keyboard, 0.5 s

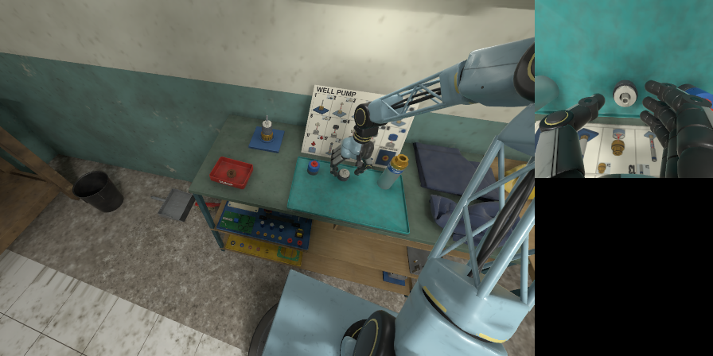R 334 733 585, 0 100 0, -97 0 24, 64, tips 0 -45 176, 30 43 178, 0 43 178, -30 42 178. Camera 792, 0 81 59, 100 0 0

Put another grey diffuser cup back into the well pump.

> a1 f26 s1 x32 thumb 0 11 -2 index 0 -8 -1 middle 0 -8 -1 ring 0 -8 -1
